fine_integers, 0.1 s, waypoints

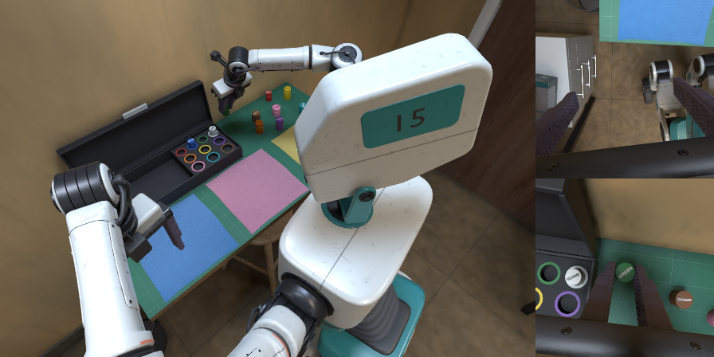R 660 -265 895, 41 -8 -91, -19 -98 0, 25. L 305 317 1067, 0 0 -100, 0 -100 0, 128. Base. Camera -20 366 1646, 38 -48 -79, -80 -60 -2
65958,-26451,89548,30160,-2843,6678,2465,30451,31747,106743,-31414,-8,-12,12800,0,0,0

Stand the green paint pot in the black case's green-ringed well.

66174,-24471,90570,30099,-2772,6681,1863,30484,31781,106714,-31420,-7,-7,12800,-20,1,-2
